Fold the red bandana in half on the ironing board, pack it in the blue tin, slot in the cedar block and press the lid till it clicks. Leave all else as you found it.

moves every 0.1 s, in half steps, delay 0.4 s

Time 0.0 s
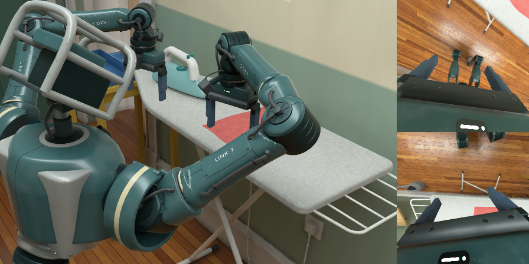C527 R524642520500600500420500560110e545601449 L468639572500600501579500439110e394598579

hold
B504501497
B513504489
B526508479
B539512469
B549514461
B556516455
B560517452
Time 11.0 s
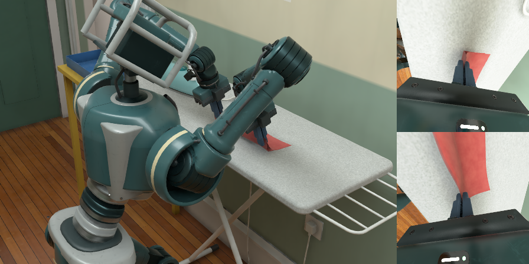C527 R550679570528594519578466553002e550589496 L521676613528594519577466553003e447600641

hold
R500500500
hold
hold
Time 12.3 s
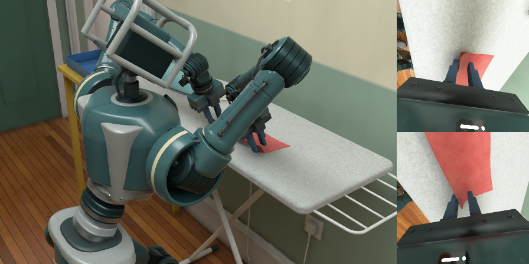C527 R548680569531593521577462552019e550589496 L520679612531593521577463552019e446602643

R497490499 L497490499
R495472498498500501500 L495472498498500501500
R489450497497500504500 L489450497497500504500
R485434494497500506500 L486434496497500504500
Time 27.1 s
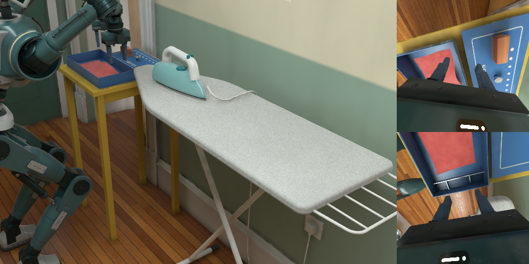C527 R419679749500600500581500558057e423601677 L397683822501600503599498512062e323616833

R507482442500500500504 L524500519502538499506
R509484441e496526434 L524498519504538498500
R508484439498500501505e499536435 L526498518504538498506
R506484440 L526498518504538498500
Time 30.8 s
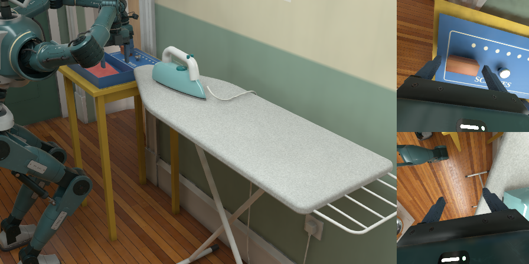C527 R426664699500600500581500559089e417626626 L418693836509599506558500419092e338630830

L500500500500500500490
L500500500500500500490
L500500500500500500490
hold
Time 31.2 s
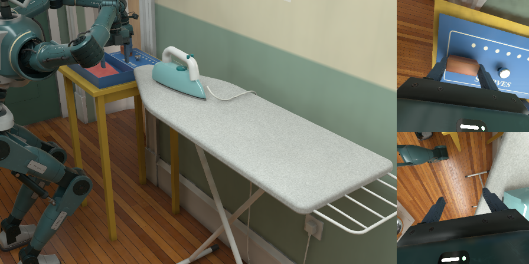C527 R426664699500600500581500559089e417626626 L418693836509599506558500419069e338630830

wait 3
L501482493500492500500
L500462487500484500500
L499442478500478500500
L500434470500472500500
L500442459498468501500
L499460448498464501500
L498482437500464500500
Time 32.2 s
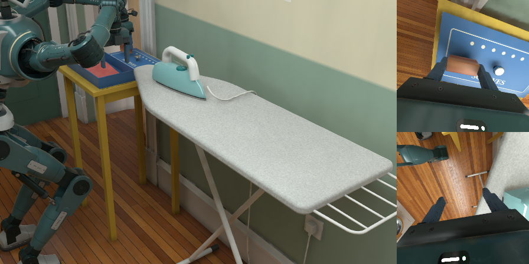C527 R426664699500600500581500559089e417626626 L417688834508599507564500423069e338628829

L498494433501464502500
L497500431501464502500e513478477
L498502428498464501500e514478476
L498502428500464500500
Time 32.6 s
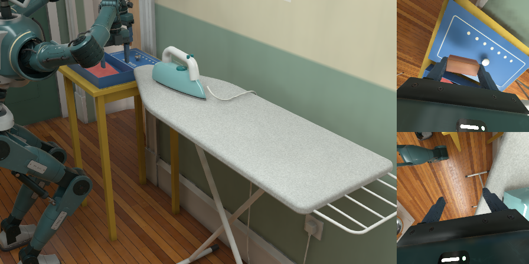C527 R426664699500600500581500559089e417626626 L417677826507599508579500439069e339621826

L498502428500462500500
L498502428500462500500
L499500430498464501500
L499500430498464501500
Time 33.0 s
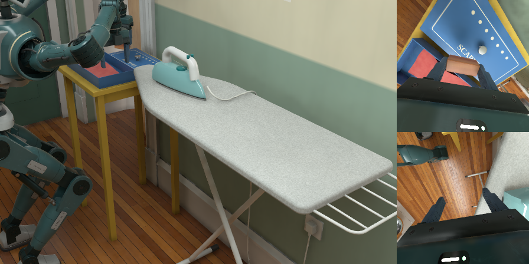C527 R426664699500600500581500559089e417626626 L417677809503599510594500465069e341616821

L499500430500464500500
L498502428500464500500
L496502429500464500500
L496502429500464500500e520484457
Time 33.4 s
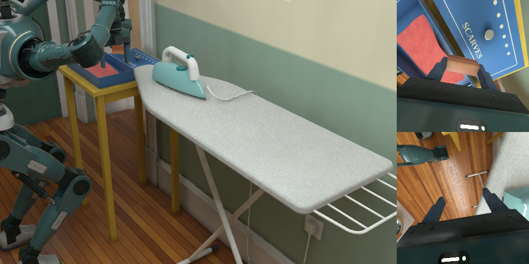C527 R426664699500600500581500559089e417626626 L416677794500599510600500492069e346613815

L498502428500464500500
L499500430500462500500
L499502430500462500500
L498506428500464500500
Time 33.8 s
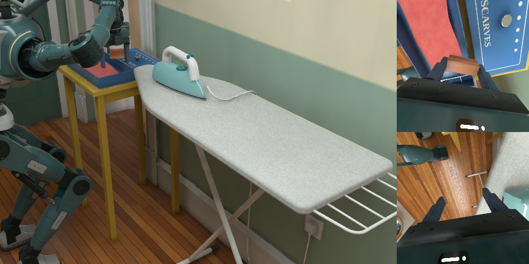C527 R426664699500600500581500559089e417626626 L416678779498599510598500519069e350611807

L498512433500466500500
L498528451500476500500
L499544473498486501500
L499546489
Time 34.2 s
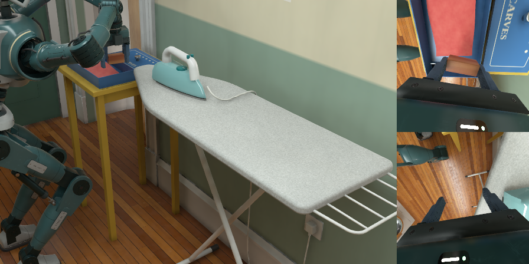C527 R426664699500600500581500559089e417626626 L415678765495599510591500542069e355608798

L500536496499498498500
R500500500 L499520498
hold
hold
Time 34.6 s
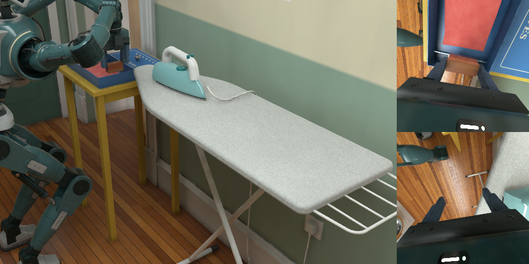C527 R426664699500600500581500559089e417626626 L415684754493599509581500558069e359610791

hold
L503500496
L505502493
L507506487
L509508486
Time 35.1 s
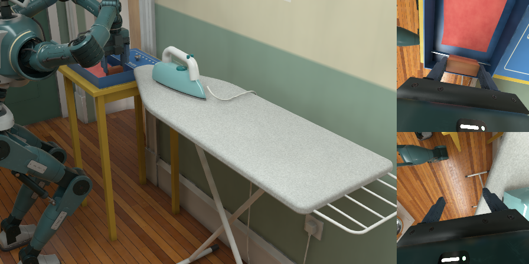C527 R426664699500600500581500559089e417626626 L415689754494599508581500559069e360612791

L506512490e506504485
L503518496
L500520500
L499520498
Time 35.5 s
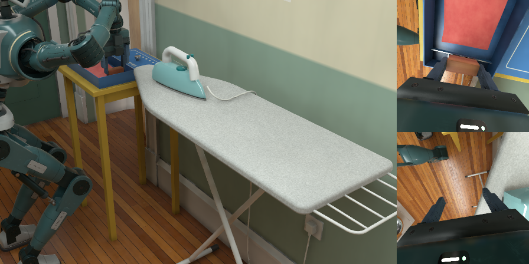C527 R426664699500600500581500559089e417626626 L416690752494599508581500559069e361613790

L500516500
L500512500
hold
L500502500
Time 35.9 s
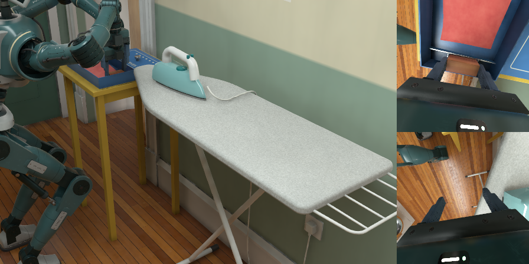C527 R426664699500600500581500559089e417626626 L417694751494599508581500559069e362615788

hold
hold
L500502500500500500517
hold
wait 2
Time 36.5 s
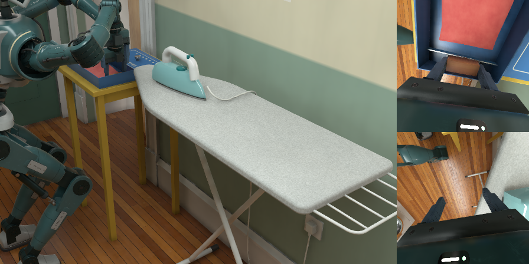C527 R426664699500600500581500559089e417626626 L417696751494599508581500559069e362616788

L500490500
L498476501
L499458503
L498444505
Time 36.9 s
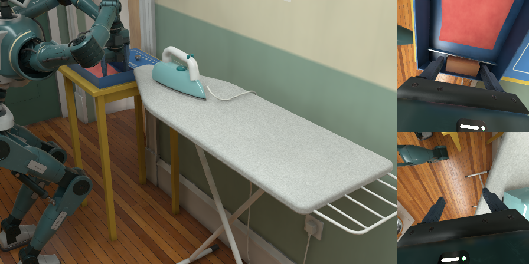C527 R426664699500600500581500559089e417626626 L417696751494599508581500559086e362616788

L499438510500502500500
L500438516500508500500
L505452529500518500497
L510474544500530500500
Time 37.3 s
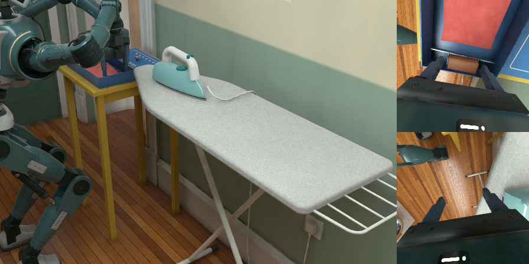C527 R426664699500600500581500559089e417626626 L416691751494599508581500559086e361614788

L513496550500536500500
L514506551500538500500
L514510551500538500495e495510525
L514510551500538500500
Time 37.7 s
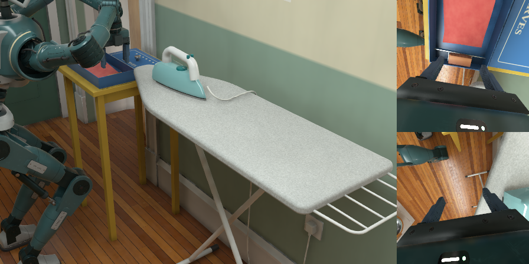C527 R426664699500600500581500559089e417626626 L416679755495599509585499553083e358609791

L517508552500538500500
L515510553500538500500
L514510551502538499495
L514508551502538499500
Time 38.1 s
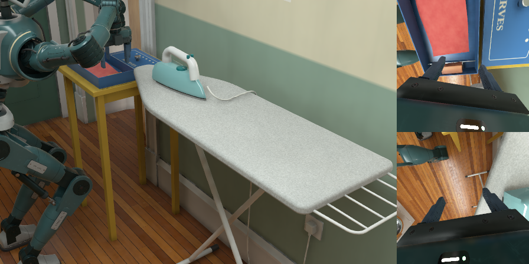C527 R426664699500600500581500559089e417626626 L419679766497600510596500528078e356611797

R499500512503500501500 L516508550500540500500
R497502531506500503500 L516510550500540500500
R492504552508500507500 L514510551500538500496
R489504567511500508500 L514508551499538498500
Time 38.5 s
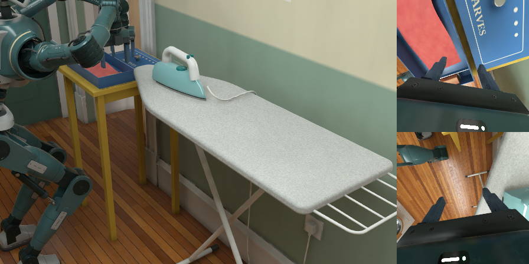C527 R426664699500600500581500559089e417626626 L423681777500599510600500500073e355615803

R489502576514500509500 L514510551499538498497
R489502581515500510500e518470545 L516510550502538499500
R489504581516500512500e517474548 L516510550502538499500
R489504581516500512500e517480548 L516508550500538500500
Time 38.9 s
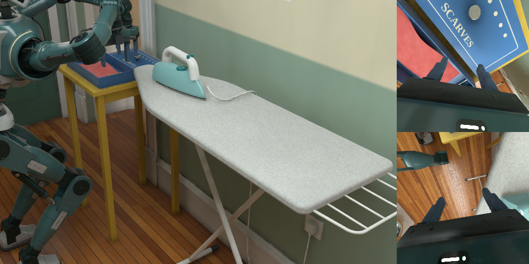C527 R425664705497600504581500559089e419624629 L426682788503599510596500471069e354619808

R489504581516500509500 L514508551500538500496
R489504581516500509500 L514508551500538500500
R489502572514500509500 L513508545500536500500
R491502559511500508500 L511506537502530499500
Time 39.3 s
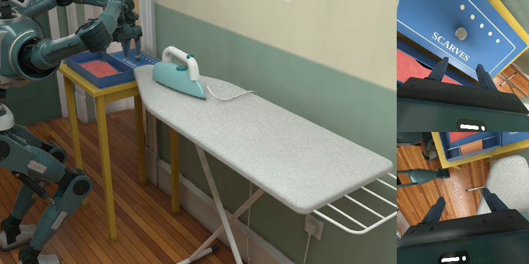C527 R422665722490598514581500559089e423617639 L429684799506599509584500445066e353623812

R494500540510500506500 L507504526502520499500
R498500517 L504502512
R499500503 L501500502500502500497
L500500500500500500497
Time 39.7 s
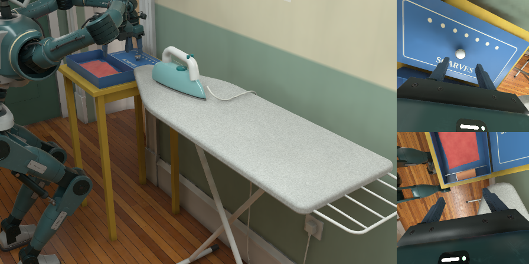C527 R420666737483596523581500559089e427615650 L432686809507600507568500427062e353628815

R500500500
hold
hold
L499508498
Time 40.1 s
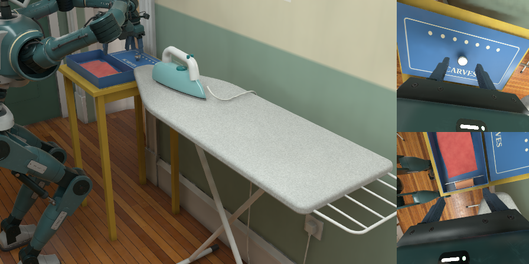C527 R419666744480594528581500559089e428615653 L433687813508599506558500419062e354629815

L499518498500500500496
L500526500
L500530500500500500497
L500534500
L498534501
